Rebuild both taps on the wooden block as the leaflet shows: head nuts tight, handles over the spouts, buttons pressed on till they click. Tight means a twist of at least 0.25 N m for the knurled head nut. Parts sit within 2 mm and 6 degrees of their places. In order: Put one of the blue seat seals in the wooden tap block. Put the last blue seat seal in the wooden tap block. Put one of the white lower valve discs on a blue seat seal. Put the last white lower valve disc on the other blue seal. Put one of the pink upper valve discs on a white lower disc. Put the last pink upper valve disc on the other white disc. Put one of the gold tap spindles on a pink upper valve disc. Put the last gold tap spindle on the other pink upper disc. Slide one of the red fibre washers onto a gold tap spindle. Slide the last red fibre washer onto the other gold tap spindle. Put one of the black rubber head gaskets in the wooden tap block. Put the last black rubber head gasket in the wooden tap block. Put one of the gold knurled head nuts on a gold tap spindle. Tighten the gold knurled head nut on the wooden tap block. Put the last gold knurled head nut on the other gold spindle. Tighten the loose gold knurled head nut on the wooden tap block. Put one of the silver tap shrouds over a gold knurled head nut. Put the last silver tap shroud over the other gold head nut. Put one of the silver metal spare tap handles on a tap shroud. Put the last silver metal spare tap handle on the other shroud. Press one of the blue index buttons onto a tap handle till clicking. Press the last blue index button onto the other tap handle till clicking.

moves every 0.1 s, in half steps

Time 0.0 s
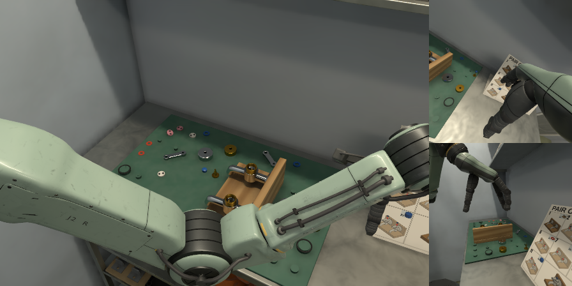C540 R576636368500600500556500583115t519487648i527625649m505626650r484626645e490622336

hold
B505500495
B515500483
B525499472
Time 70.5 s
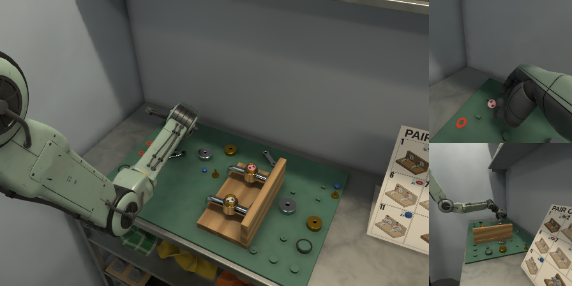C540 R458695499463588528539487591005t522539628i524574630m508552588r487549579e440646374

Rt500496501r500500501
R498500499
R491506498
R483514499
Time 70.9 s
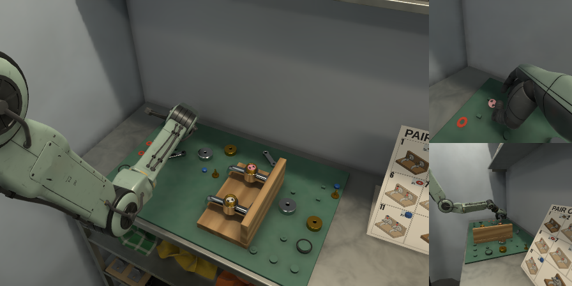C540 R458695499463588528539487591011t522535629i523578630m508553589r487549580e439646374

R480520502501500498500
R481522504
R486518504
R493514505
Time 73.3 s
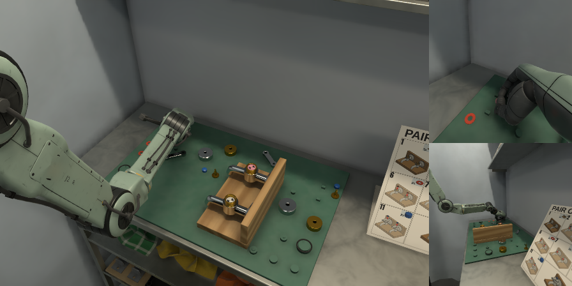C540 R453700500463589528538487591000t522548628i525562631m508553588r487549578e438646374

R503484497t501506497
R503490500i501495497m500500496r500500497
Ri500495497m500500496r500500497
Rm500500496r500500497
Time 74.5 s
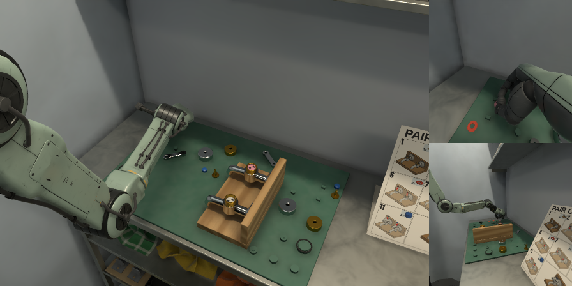C540 R454696499464589528553494585000t522548628i526561630m508554576r486551568e436646373

R503490497489530507500
R504492495486530507500
R505494494486532507500
R506496492488532508500
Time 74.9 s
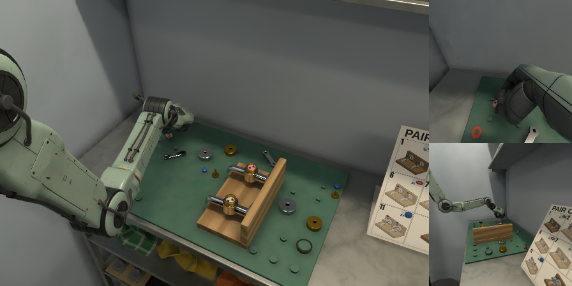C540 R455694498466589529572505569000t522548628i526561630m508554576r486551568e435646374

R506498492489528507500
R506500492490526505500
R505504494492522504500
R503506497492518504500
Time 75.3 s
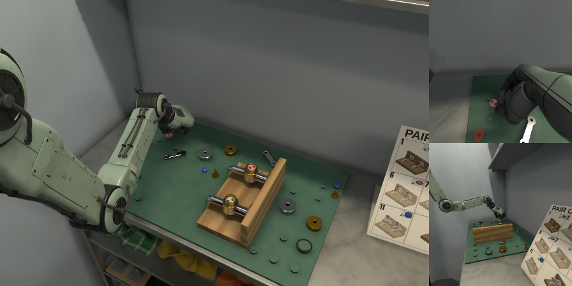C540 R456694497467590529583513554000t522548628i526561630m508554576r486551568e433646376

R503504497495512503500t502508494i501494495m500499503r500499502
R503504497496508502500t501496500i499507499m500498508r500497507
Rt500488502i498514501m500498511r500499508
Rt500486503i498515502m500500506r500499507
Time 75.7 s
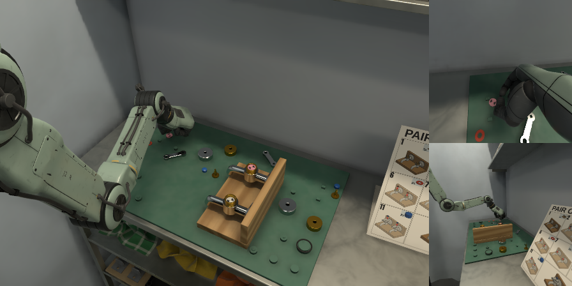C540 R456695496468590529586515549000t522544628i525568629m508552584r487549574e433645377

Rt500491501m500500503r500499506
Rm499501504
R499500502t500499499
R493506505
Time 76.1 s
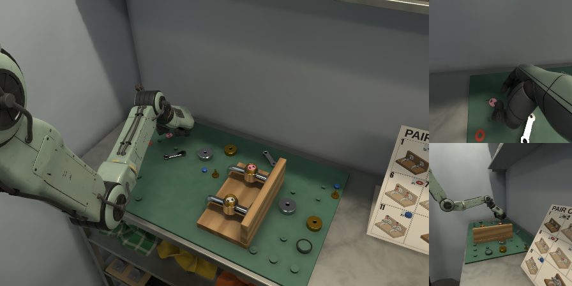C540 R456695497468590529586515549011t522535629i523578631m508553589r487548580e433645377

R488512508
R487520510
R488522511501500498500
R491520508
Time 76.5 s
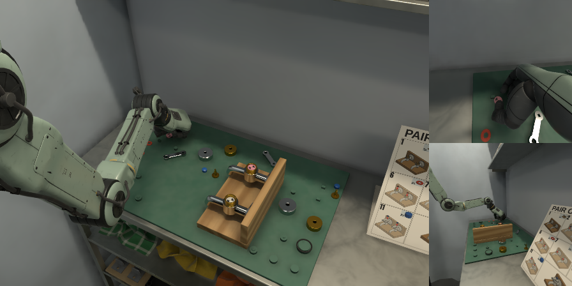C540 R453700499468590529586514549011t522535629i523578631m508553590r487548580e433645379

R493514505
R497510503
R499506502
hold
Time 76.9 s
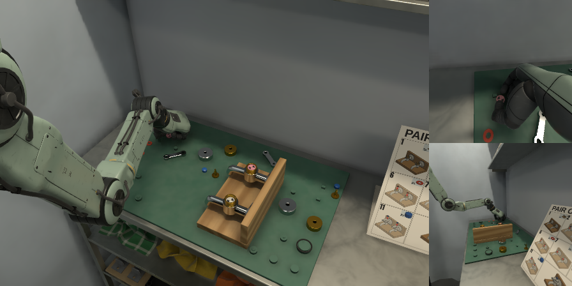C540 R453702499468590529586514549011t522535629i523578631m508553590r487548580e432645379

hold
Rt500502500i500498500
Rt500505500i500495500
Ri500495500
Ri501494500
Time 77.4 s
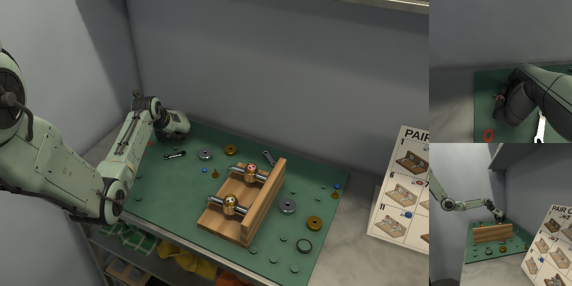C540 R453702499468590529586514549005t522539629i524574631m508553590r487548580e432645379

Ri501494500
Rt500501500i501494500
Rt500501500i500494500
Rt500503500i500494500
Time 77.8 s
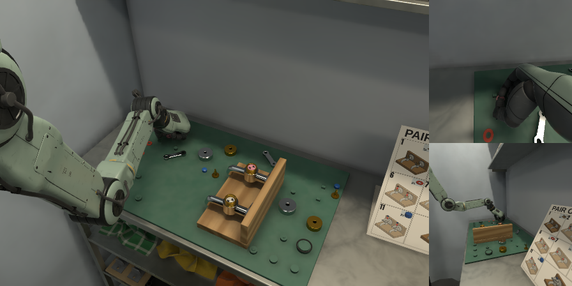C540 R453702499468590529586514549000t522540629i525567631m508553590r487548580e432645379

Rt500504500
Rt500505500
Rt500505500
Rt500505500i500499499
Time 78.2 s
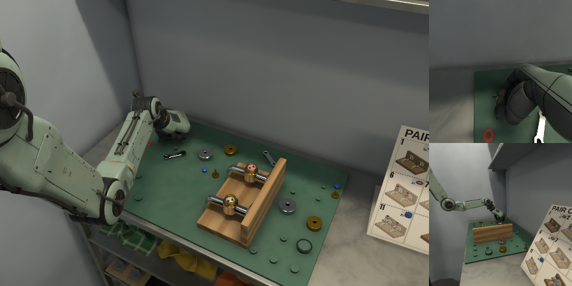C540 R453702499468590529586514549000t522546629i525563631m508553590r487548580e432645379

Rt500505500
R500496500t500501499i500497499
R501490498t501502498i501495498m500500497r500501497
R503486497t501505496i501493496m500500496r500500496
